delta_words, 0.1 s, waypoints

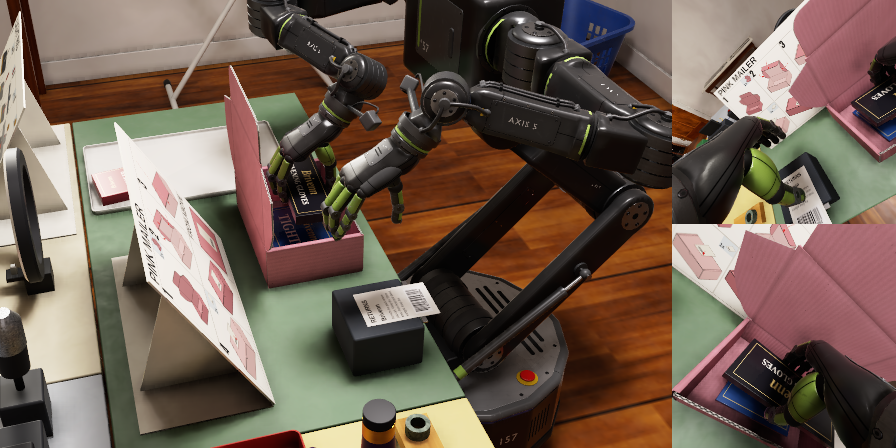R -53 879 1344, 0 100 0, -96 0 -29, 65, tips 15 6 125, 21 86 126, 4 86 125, -13 85 122, -27 82 109. L 42 785 1124, -1 100 -1, 97 1 23, 80, tips 15 1 124, 21 -94 126, 4 -94 125, -12 -95 122, -28 -95 107. Base. Camera 984, 0 58 82, 100 0 0

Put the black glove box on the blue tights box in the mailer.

R left 12 down 15 near 4 tipaway 0 close 14t500514500i500492500m500497500r500498500 L near 1 tipaway 0t500500500i500500500m500500500r500500500l500500500 B500500500
